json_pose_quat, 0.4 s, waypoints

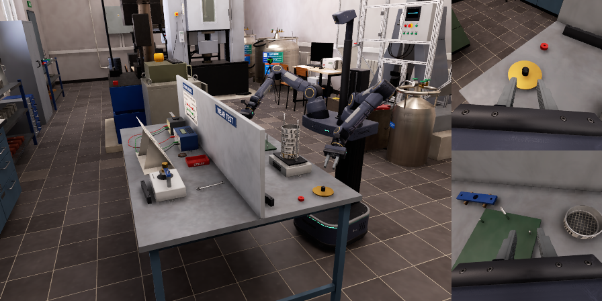R 568 -419 150, 74 14 -66, 11 -99 -8, 35. L 564 436 115, 75 35 -57, 42 -91 0, 35. Base. Camera 1858 1542 848, -47 -80 -36, -85 52 -4
{"right": {"position": [0.568, -0.419, 0.150], "rotation": [0.060, -0.910, -0.034, -0.409], "gripper": 0.035}, "left": {"position": [0.564, 0.436, 0.115], "rotation": [0.101, -0.864, -0.192, -0.454], "gripper": 0.035}, "base": [0.000, 0.000, 0.000]}

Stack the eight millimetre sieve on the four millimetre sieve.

{"right": {"position": [0.604, -0.523, 0.089], "rotation": [0.014, -0.871, -0.020, -0.491]}, "left": {"position": [0.565, 0.436, 0.115]}}
